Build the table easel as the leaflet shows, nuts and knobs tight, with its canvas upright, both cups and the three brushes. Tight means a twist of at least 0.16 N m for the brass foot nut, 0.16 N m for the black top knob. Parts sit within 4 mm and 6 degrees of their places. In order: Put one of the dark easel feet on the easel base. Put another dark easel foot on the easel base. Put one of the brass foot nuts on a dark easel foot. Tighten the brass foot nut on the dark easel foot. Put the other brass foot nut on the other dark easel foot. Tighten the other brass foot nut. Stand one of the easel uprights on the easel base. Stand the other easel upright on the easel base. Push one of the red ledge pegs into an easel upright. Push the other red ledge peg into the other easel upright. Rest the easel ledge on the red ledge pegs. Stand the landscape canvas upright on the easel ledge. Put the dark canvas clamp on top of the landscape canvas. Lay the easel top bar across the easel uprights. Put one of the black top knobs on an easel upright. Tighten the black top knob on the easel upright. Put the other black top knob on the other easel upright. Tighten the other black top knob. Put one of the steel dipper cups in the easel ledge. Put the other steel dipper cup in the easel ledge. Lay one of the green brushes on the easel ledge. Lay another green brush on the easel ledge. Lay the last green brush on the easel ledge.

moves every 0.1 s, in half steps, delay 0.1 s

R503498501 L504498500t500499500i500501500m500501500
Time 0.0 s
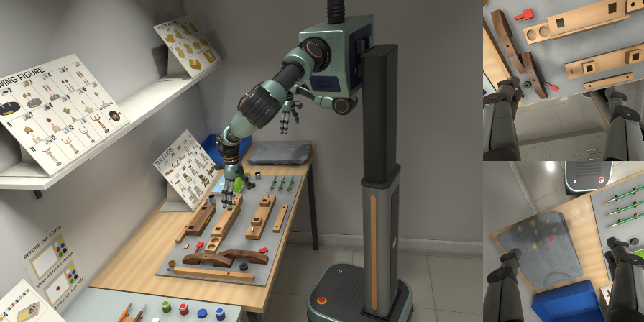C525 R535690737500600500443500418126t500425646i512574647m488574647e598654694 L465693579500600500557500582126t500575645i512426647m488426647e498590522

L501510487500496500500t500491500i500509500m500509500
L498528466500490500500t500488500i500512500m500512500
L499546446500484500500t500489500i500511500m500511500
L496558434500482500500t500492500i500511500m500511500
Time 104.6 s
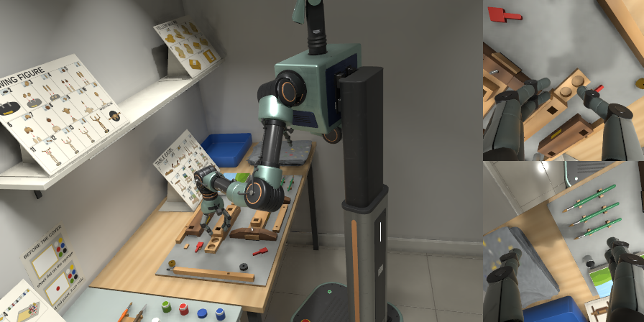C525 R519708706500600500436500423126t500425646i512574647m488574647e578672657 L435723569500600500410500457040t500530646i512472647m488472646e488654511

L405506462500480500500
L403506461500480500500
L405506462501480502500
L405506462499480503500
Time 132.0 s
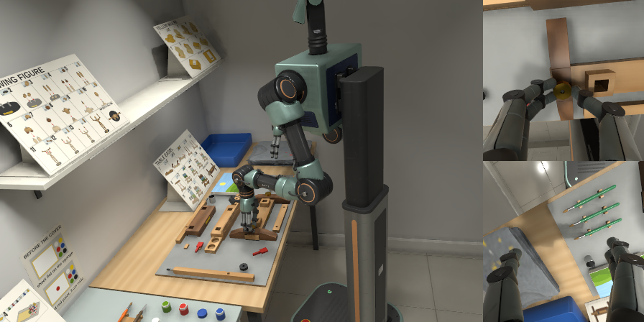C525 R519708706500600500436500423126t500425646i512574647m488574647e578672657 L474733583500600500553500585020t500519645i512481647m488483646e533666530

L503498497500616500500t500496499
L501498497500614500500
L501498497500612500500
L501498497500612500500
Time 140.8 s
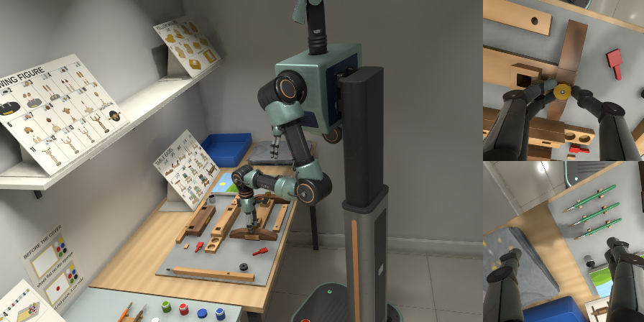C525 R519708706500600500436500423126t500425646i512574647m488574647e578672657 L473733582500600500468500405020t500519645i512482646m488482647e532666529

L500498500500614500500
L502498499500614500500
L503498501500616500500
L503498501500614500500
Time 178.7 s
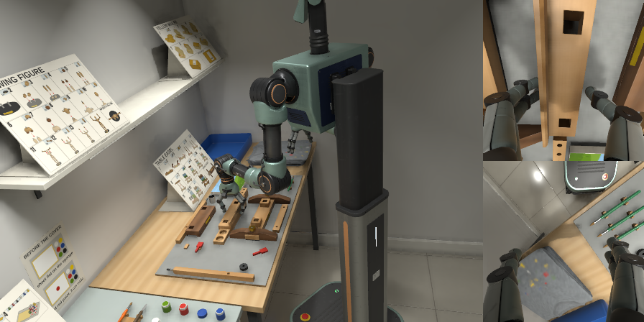C525 R543708712500600500422500437126t500425646i512574647m488574647e591672652 L452736627499600500404500530068t500543646i512458647m488458647e502673565

L443450520t500488500i500512500m500512500
L427470527t500499500i500501500m500501500
L434492524499498498500t500497499i500503499m500503499
L462500512t500500499i500499499m500499499
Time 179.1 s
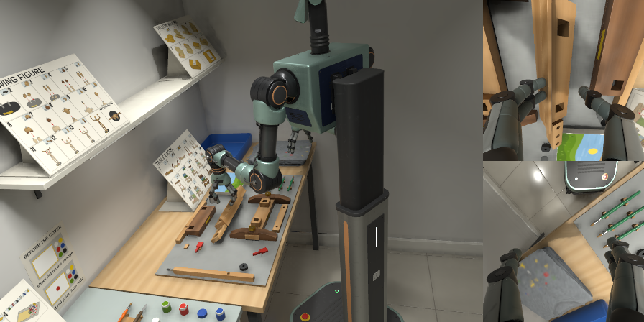C525 R543708712500600500422500437126t500425646i512574647m488574647e591672652 L443726631500600500405500530049t500532646i512466647m488466647e492672569

hold
Lt500494499i500505499m500506499
Lt500493499i500506500
Lt500496501i500504501m500504501
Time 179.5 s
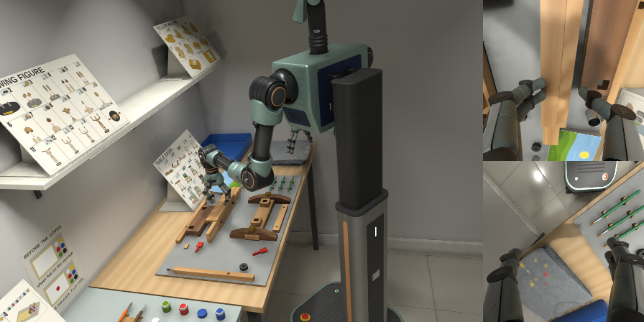C525 R543708712500600500422500437126t500425646i512574647m488574647e591672652 L437727633500600499404501529048t500531645i512466646m488466646e488671571

Li500504501m500504501
L501500502i500504501m500503501
Lt500493498i500506499m500506499
L502500499t500501500i500502500m500502500
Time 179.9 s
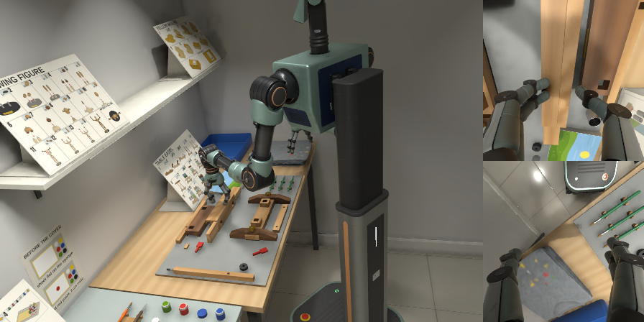C525 R543708712500600500422500437126t500425646i512574647m488574647e591672652 L438727633500600499404500529037t500527646i512473647m488472647e488671571

Lt500501500
hold
hold
B497505500
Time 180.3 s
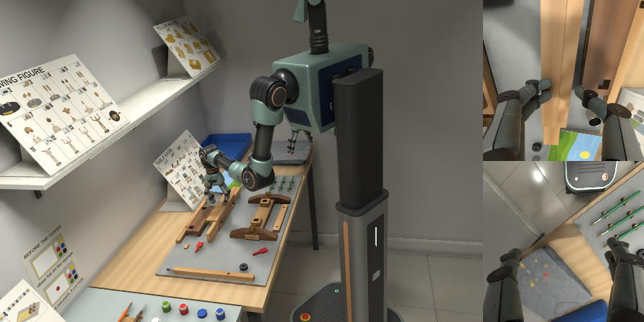C525 R543708712500600500422500437126t500425646i512574647m488574647e591672652 L438727633500600499404500529035t500527645i512474647m488474647e488671571

B490514500
B481526500
B474536500
B468545500
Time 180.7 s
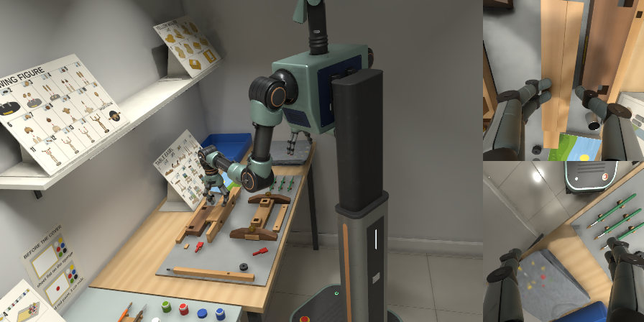C525 R542709707500600499422500437126t500425646i512574647m488574647e589672646 L436727628500600499404500529035t500527645i512474647m488474647e486671565

B465551500
B464552500
B466550499
B469545499
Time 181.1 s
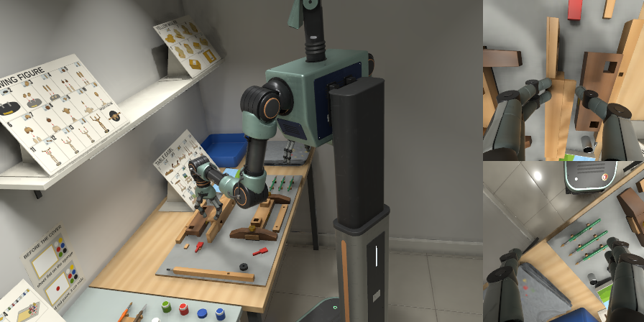C525 R534708681500600500422500437126t500425646i512574647m488574647e582672622 L429727602500600499404500529035t500527645i512474647m488474647e479671541

B474536500
B480527501
B489515500
hold
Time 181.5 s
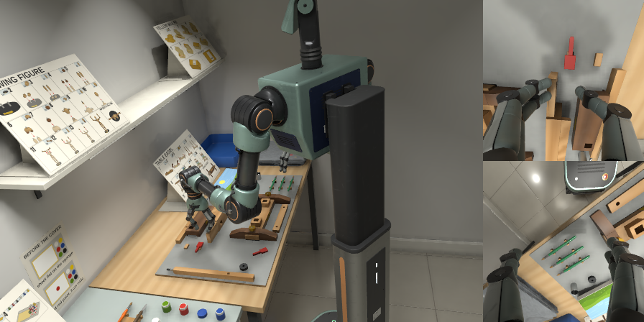C525 R528708662501600500422501438126t500425646i512574647m488574647e576672603 L423727583500600500404500529035t500527645i512474647m488474647e473671523

hold
hold
hold
hold
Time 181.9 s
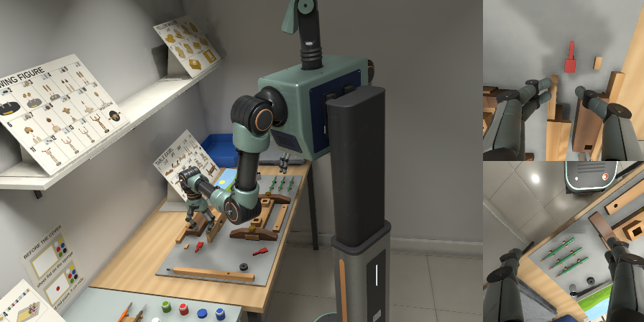C525 R529709662500600500422500438126t500425646i512574647m488574647e576672602 L423727583500600499404500529035t500527645i512474647m488474647e473671521

hold
hold
hold
hold
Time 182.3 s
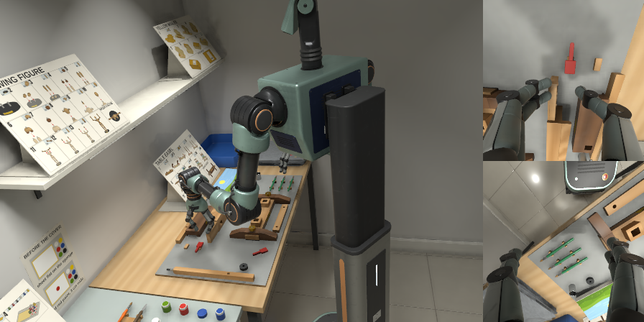C525 R529708661500600500422500438126t500425646i512574647m488574647e576672601 L423727582500600499404500529035t500527645i512474647m488474647e473671521

hold
L477498508
L451496517
L428494525
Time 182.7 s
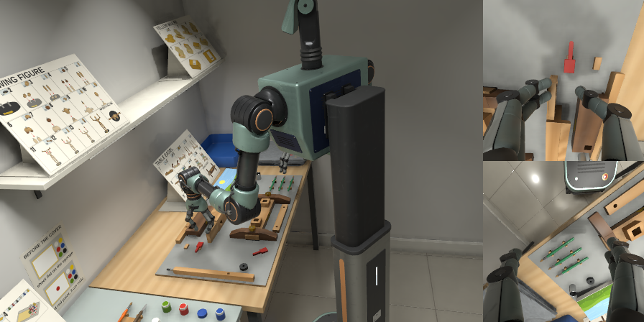C525 R529708661500600500422500438126t500425646i512574647m488574647e576672602 L421727583500600499404500529035t500527645i512474647m488474647e472670522

L421496530503500501500
L414496533
L421496530
L440504522
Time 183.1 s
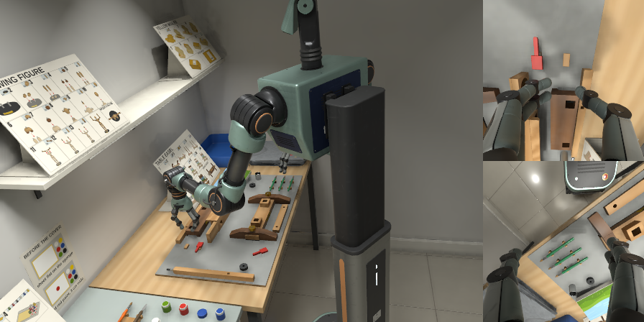C525 R528708661500600500422500438126t500425646i512574647m488574647e576672601 L405727589500600500404500529035t500527645i512474647m488474647e459665531

L462516514
L483512505
hold
hold
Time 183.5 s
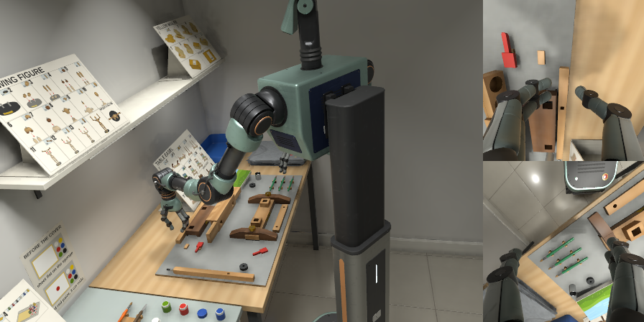C525 R528708661500600500422500438126t500425646i512574647m488574647e576672601 L395729593500600500404500529035t500527645i512474647m488474647e452659538

hold
hold
hold
hold
L504518498
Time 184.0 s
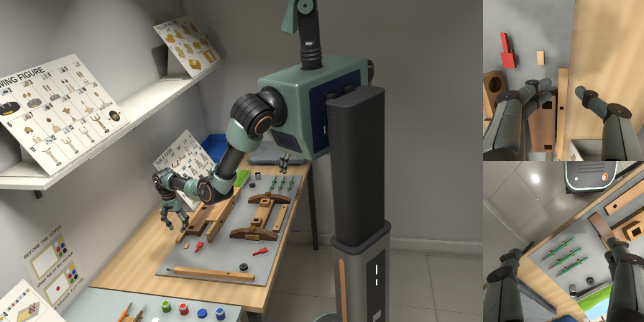C525 R529708661500600500422500438126t500425646i512574647m488574647e576672601 L395729593500600500404500529035t500527645i512474647m488474647e452659538

L504538498
L502546499
L502542499
L504534498
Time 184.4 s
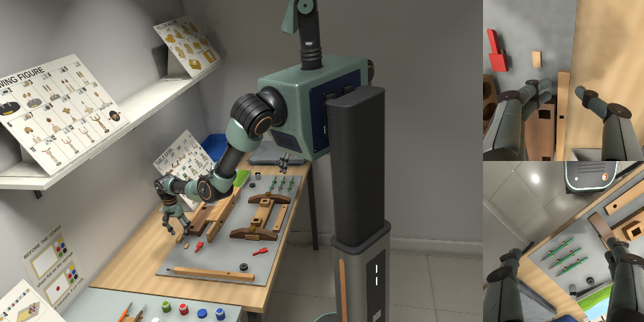C525 R529708661500600500422500438126t500425646i512574647m488574647e576672601 L395737593500600500404500529035t500527645i512474647m488474647e452659540

L502522499
L501510497
hold
hold
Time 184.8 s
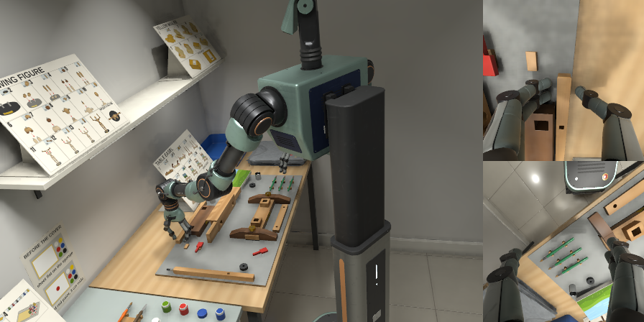C525 R529708661500600500422500438126t500425646i512574647m488574647e576672601 L395742593500600500404500529035t500527645i512474647m488474647e451658542

hold
L502498499t500496500i500504500m500504500
Lt500489500i500512500m500512500
Lt500489500m500512500
Lt500495499i500505499m500505499
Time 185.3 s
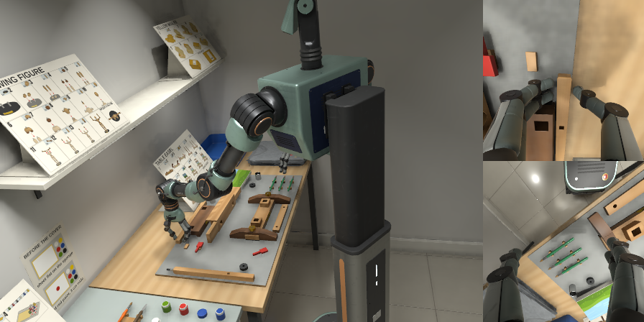C525 R529708661500600500422500438126t500425646i512574647m488574647e576672601 L395742593500600500404500529023t500521645i512480647m488480647e451657542

Lt500500501i500503500m500503500
Lt500494498i500505498m500505498
Lt500487495i500510497m500509497
Lt500481492i500514495m500514495
Lt500484493i500513496m500512496
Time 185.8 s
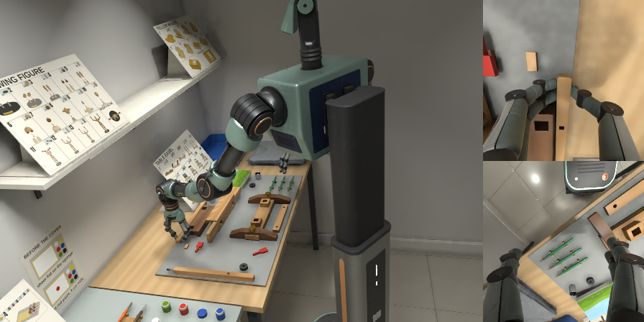C525 R529708661500600500422500438126t500425646i512574647m488574647e576672601 L395742593500600500404500529015t500517645i512484646m488484646e451657542

hold
Lt500486494i500512496m500511496
Li500511495
Lt500487495i500510496m500510496
Lt500488495
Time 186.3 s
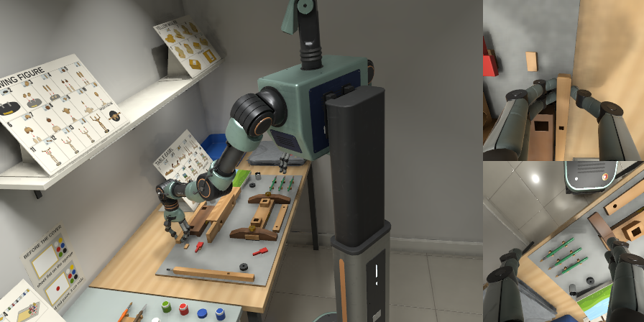C525 R529708661500600500422500438126t500425646i512574647m488574647e576672601 L395742593500600500404500529015t500516645i512485647m488484646e451657542

hold
hold
L501496497
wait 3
L497496484502500499500
L493494468
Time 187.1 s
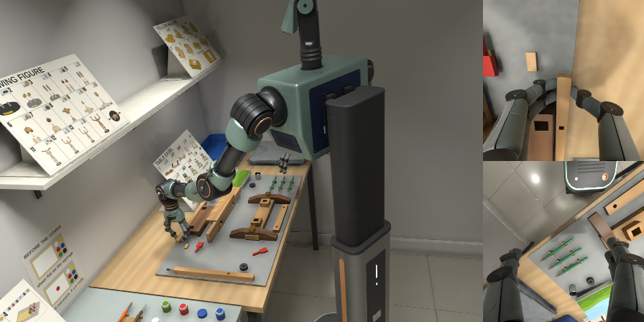C525 R529708661500600500422500438126t500425646i512574647m488574647e576672601 L395742593500600500404500529015t500517645i512485646m488485646e451657542

L491494458
L489496459
L488498457
L490498461
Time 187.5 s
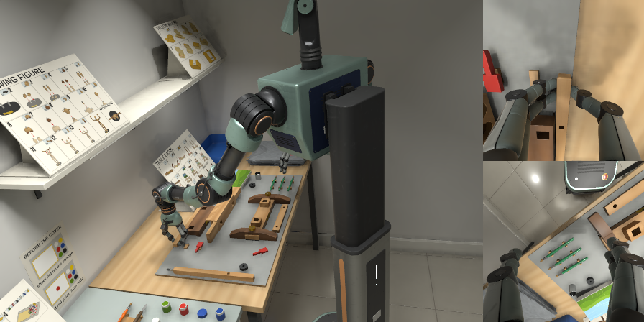C525 R529708661500600500422500438126t500425646i512574647m488574647e576672601 L392741584500600501404500529015t500517645i512485646m488485646e450660533

L489496459
L491496458
L490498456
L489498459
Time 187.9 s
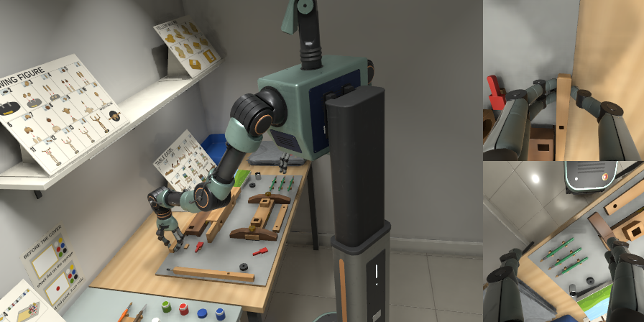C525 R528708661500600500422500438126t500425646i512574647m488574647e576672601 L390741577500600501404500529015t500517645i512485646m488485646e450660528

L489498459
L490498461
L489498459
L489496459
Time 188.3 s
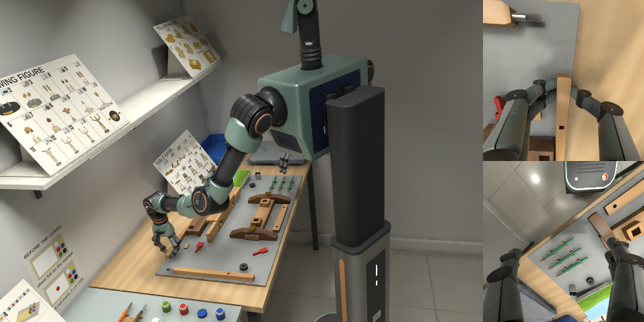C525 R528708661500600500422500438126t500425646i512574647m488574647e576672601 L388741569500600501404500529015t500517645i512485646m488485646e448660521

L492498460
L490500463
L494500476
hold
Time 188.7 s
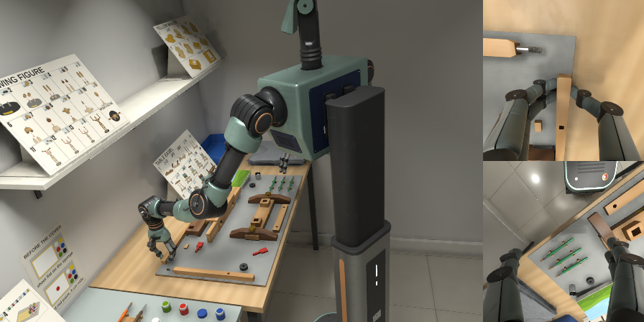C525 R528708661500600500422500438126t500425646i512574647m488574647e576672601 L385742560500600501404500529015t500517645i512485646m488485646e447660515

hold
hold
hold
hold
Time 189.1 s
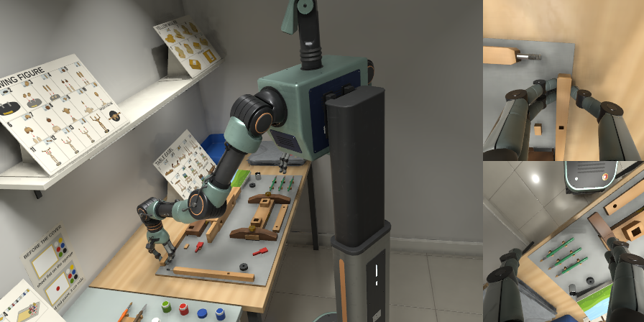C525 R528708661500600500422500438126t500425646i512574647m488574647e576672601 L384742559500600501404500529015t500517645i512485646m488485646e447659515

hold
Lt500494498i500505499m500505499
Lt500501500i500501500m500501500
Lt500501500i500498500m500498500
Lt500502500i500497500m500497500
Lt500503500i500496500m500496500
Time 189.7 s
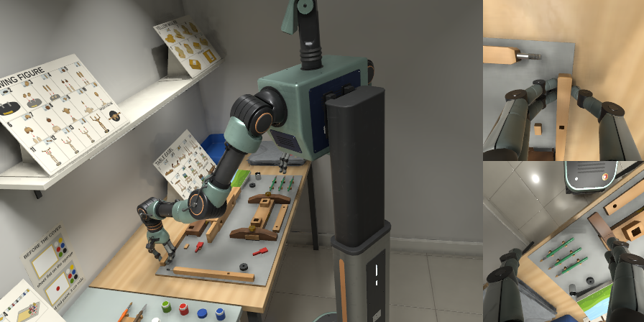C525 R528708661500600500422500438126t500425646i512574647m488574647e576672601 L384742559500600501404500529018t500519645i512483647m488483647e447659515

Lt500505500i500495500m500495500
hold
L504498498i500497500m500497500
hold
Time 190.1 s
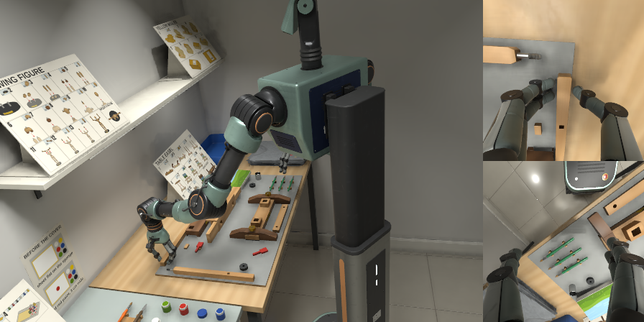C525 R528708661500600500422500438126t500425646i512574647m488574647e576672601 L385742560500600501404500529028t500523645i512478647m488478647e447659515

hold
L502484499
L502458499
L503442501500494500500t500503500i500497500m500497500
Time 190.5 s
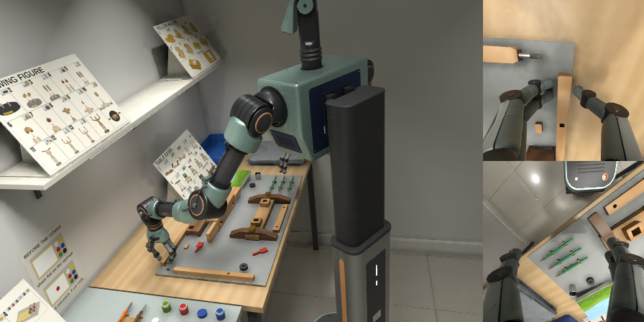C525 R528708661500600500422500438126t500425646i512574647m488574647e576672601 L385738560500600501404500529029t500524645i512477647m488477647e447659513

L504444505500482500500
L507456510500472500500t500503500i500497500m500497500
L507474512499466498500
L506486515499462498500
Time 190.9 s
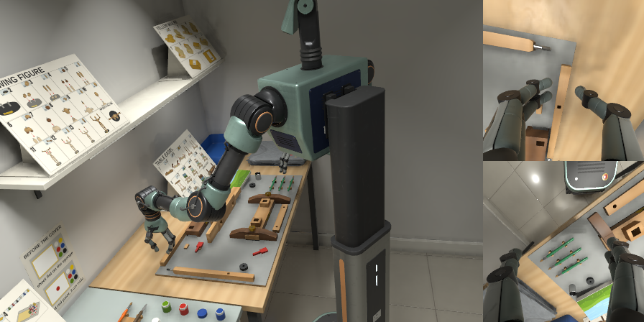C525 R529708661500600500422500438126t500425646i512574647m488574647e576672601 L385729561500600501401500515035t500527645i512475647m488475647e446659510

L506492515500462500500
L506494515500462500500
L506496513500462500500
L506496515500462500500
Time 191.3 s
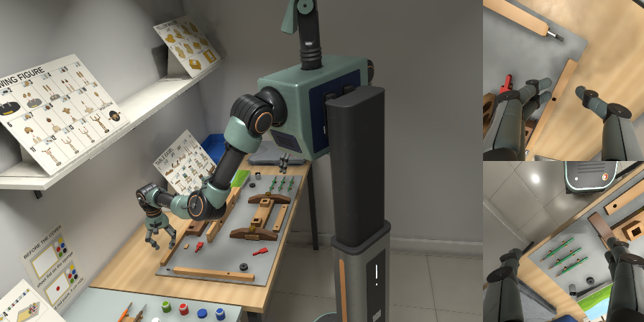C525 R528708661500600500422500438126t500425646i512574647m488574647e576672601 L386728565500600501401500484036t500527645i512474647m488474647e447659513

L508496514500462500500
L508496514500462500500
L506496513500462500500
L506496513500462500500
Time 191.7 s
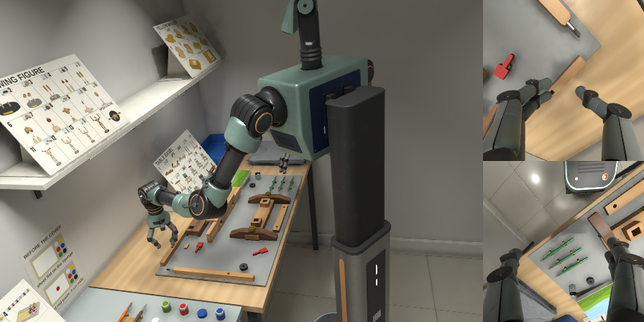C525 R528708661500600500422500438126t500425646i512574647m488574647e576672601 L387728567500600501408500460036t500527645i512474647m488474647e447660515

L506496515500462500500
L508496514500462500500
L508498514500462500500
L507498512500462500500
